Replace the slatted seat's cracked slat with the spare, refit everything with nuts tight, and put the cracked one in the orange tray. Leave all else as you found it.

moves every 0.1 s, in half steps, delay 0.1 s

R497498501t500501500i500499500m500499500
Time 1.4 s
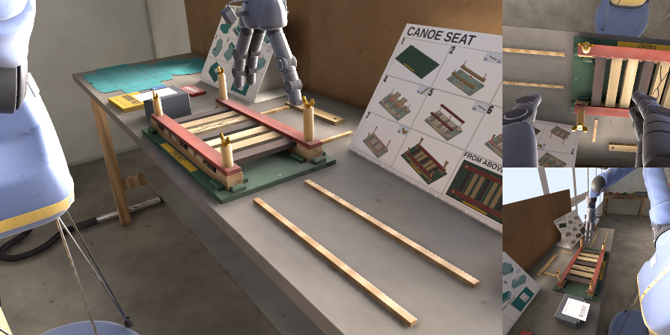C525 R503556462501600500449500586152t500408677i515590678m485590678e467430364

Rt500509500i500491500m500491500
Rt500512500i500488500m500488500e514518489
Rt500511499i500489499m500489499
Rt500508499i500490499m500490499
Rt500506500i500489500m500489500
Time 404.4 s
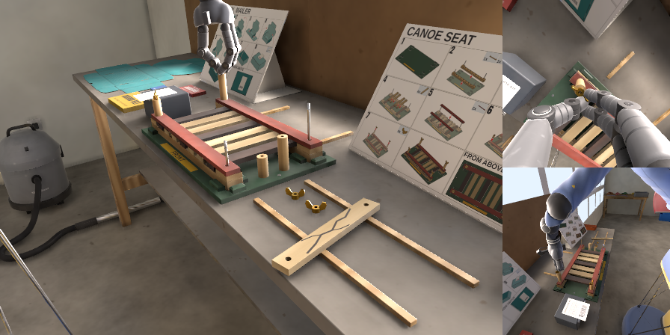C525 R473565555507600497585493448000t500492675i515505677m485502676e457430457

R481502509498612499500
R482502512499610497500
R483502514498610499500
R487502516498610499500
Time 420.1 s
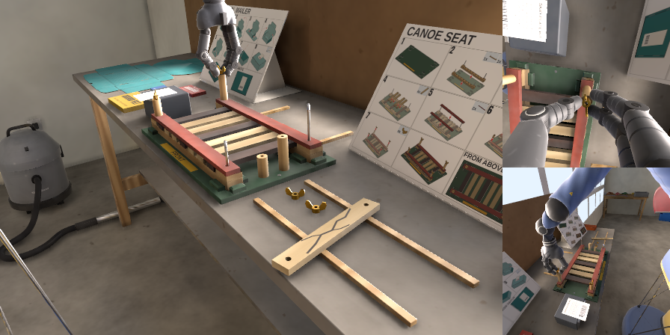C525 R473567560500600500582500557010t500481677i515515678m485512679e438421466

R497498501498528499500i500496500
R497498501498570499500i500496500
R498498499501600498500i500495500
R498498499501610498500t500501500i500500499
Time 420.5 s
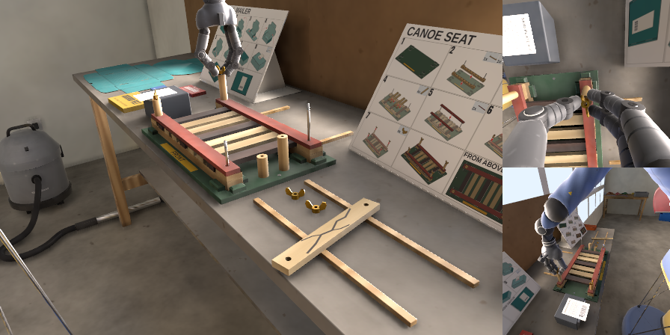C525 R473567561500600500598500518010t500480677i515509678m485515678e444423463

R496498498498610499500t500509497i500496498m500492497
R496498500498610499500t500516494i500491496m500486495
R497498501499610497500t500518492i500488495m500482493
R497498501499608497500m500483493e565556485
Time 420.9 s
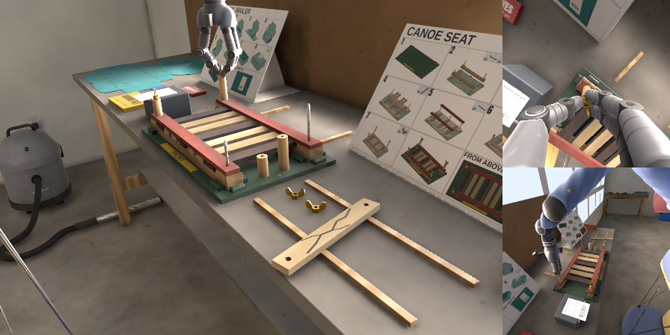C525 R473567560500600500581500441003t500484675i515505676m485514678e455430459

R497496501498608499500t500516493m500482493
R498496499498612499500
R497496501498612499500
R495496502499608497500
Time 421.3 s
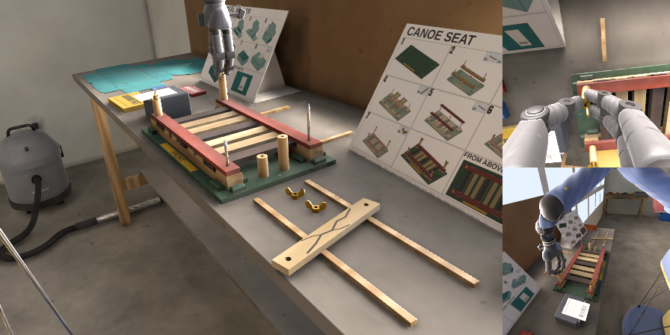C525 R473567560500600500516500401002t500484675i515505676m485513678e466440456

R497496501498610499500
R497496501498610499500
R497496501498606499500e519534502
R497498503499598497500e512524503
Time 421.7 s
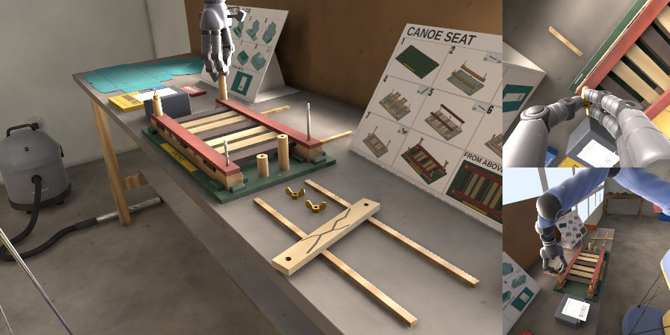C525 R473567560500600500442499419002t500484675i515505676m485513678e472449455

R497496503499592497500
R497496503500594500500
R497498503500602500500e520540500
R497496503500604500500
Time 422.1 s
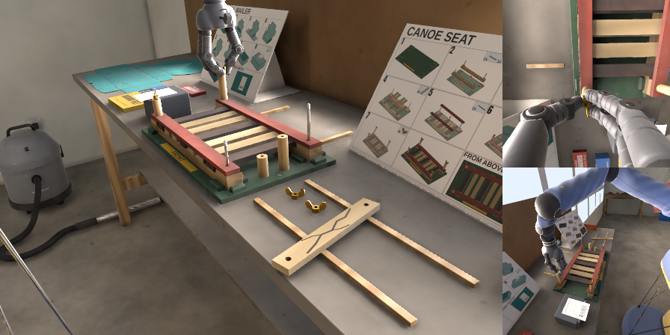C525 R473568560500600500403500475002t500484675i515505676m485513678e476455454

R497496503499606497500
R497496503498606499500
R497498503500604500500e514534504
R497498503501604498500
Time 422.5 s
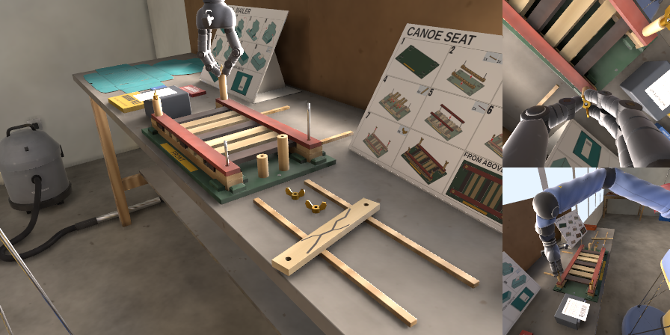C525 R473567560499600500413500549002t500484675i515505676m485513679e480462454

R497496503499604497500m500482491
R497498501500604500500
R497498501500602500500e510530502
R499496502501600498500e505518504
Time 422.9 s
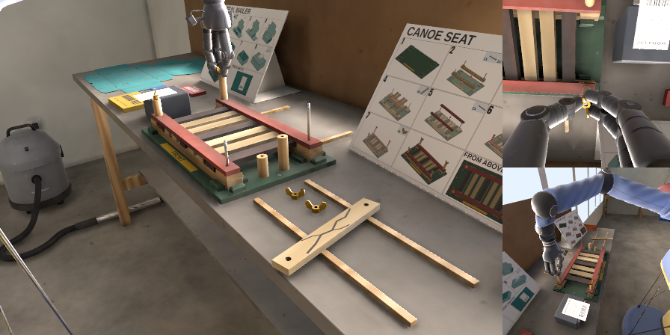C525 R473568560499600500469500595002t500484675i515505676m485513678e483469453

R497496501499596497500e501514507
R497498501498592499500e496496505
R500498500500590500500e494488504
R500496500501590498500
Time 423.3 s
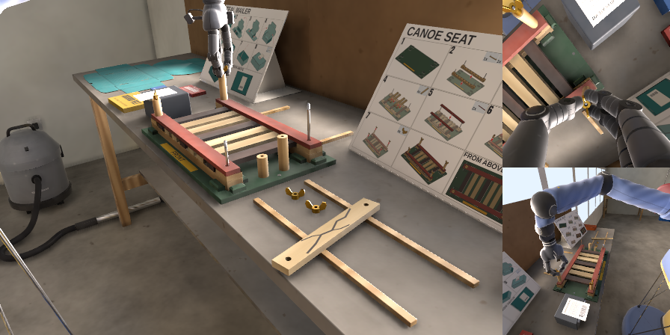C525 R473568560499600499535501594002t500484675i515505676m485513678e482468454

R500496500501592498500
R500496500499596497500e505522504
R500496500498580499500e498504506
R497496501500544500500
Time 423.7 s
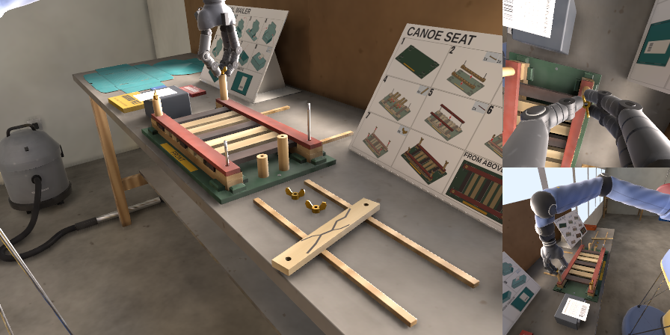C525 R473568560500600500581500559002t500484675i515505676m485513678e483471454

R497496501501514498500
R498496499
hold
Rt500509497i500496498m500490496
